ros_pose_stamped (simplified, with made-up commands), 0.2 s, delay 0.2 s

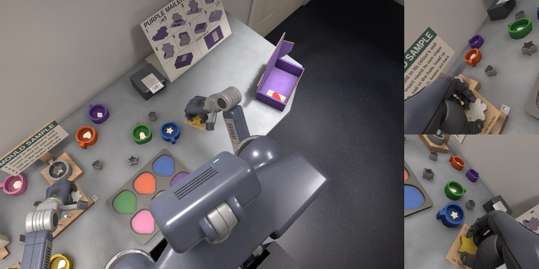R 406 -269 121, -1 -1 -100, 90 44 -1, 25, tips 16 25 124, 21 66 126, 4 64 125, -12 59 121, -28 61 109. L 482 263 109, 0 -1 -100, -88 47 -1, 32, tips 16 -21 124, 21 -68 125, 4 -69 126, -13 -63 121, -27 -65 109. Base. Camera 5 78 1183, 29 -28 -92, -68 -73 1
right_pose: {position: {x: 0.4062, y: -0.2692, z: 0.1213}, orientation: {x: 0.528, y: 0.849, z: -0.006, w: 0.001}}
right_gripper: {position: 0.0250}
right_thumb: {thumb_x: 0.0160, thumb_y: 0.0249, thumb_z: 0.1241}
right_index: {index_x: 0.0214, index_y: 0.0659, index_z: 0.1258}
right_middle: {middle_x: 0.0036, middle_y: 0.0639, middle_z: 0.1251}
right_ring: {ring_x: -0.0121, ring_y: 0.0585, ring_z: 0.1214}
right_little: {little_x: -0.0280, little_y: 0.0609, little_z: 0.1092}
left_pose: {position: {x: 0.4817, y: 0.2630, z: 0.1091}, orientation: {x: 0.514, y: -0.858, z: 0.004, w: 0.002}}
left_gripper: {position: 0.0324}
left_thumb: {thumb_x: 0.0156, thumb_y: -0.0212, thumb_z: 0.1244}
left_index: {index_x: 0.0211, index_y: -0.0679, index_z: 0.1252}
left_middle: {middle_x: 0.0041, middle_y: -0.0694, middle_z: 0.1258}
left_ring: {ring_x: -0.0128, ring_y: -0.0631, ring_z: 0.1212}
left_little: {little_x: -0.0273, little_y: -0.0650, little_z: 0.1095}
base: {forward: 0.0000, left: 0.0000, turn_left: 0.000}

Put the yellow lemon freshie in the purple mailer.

right_pose: {position: {x: 0.4027, y: -0.2729, z: 0.1218}, orientation: {x: 0.528, y: 0.849, z: -0.003, w: 0.001}}
right_gripper: {position: 0.0097}
right_thumb: {thumb_x: 0.0168, thumb_y: 0.0347, thumb_z: 0.1219}
right_index: {index_x: 0.0204, index_y: 0.0570, index_z: 0.1236}
right_middle: {middle_x: 0.0042, middle_y: 0.0612, middle_z: 0.1241}
right_ring: {ring_x: -0.0121, ring_y: 0.0584, ring_z: 0.1215}
right_little: {little_x: -0.0280, little_y: 0.0609, little_z: 0.1093}
left_pose: {position: {x: 0.4783, y: 0.2595, z: 0.1122}, orientation: {x: 0.514, y: -0.858, z: 0.004, w: -0.001}}
left_gripper: {position: 0.0171}
left_thumb: {thumb_x: 0.0168, thumb_y: -0.0323, thumb_z: 0.1224}
left_index: {index_x: 0.0201, index_y: -0.0599, index_z: 0.1232}
left_middle: {middle_x: 0.0048, middle_y: -0.0664, middle_z: 0.1252}
left_ring: {ring_x: -0.0128, ring_y: -0.0630, ring_z: 0.1212}
left_little: {little_x: -0.0272, little_y: -0.0649, little_z: 0.1095}
base: {forward: -0.0474, left: -0.0624, turn_left: 0.011}
